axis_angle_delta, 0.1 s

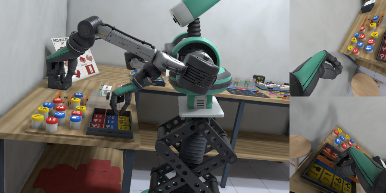R 328 199 886, 6 2 -100, 99 15 6, 0, tips 15 39 124, 24 52 125, 6 53 125, -10 42 56, -22 42 51. L 477 458 1046, 1 0 -100, -90 43 -1, 0, tips 16 -42 124, 24 -51 125, 7 -51 125, -10 -41 60, -22 -40 54. Camera 169 1317 1298, 5 -96 -28, -99 -9 13

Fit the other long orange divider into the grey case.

right position: -0.1 0.0 -0.6; rotation: 0.57 -0.79 -0.22 0.4; thumb: 0.2 1.3 -0.5; index: -0.1 -0.7 -0.3; middle: 0.0 -0.6 -0.3; ring: 0.0 0.0 0.0; little: 0.0 0.0 0.0
left position: 0.0 0.0 0.0; thumb: 0.1 -0.3 -0.1; index: -0.1 0.2 -0.1; middle: -0.1 0.2 -0.1; ring: 0.0 0.0 -0.1; little: 0.1 0.0 0.0
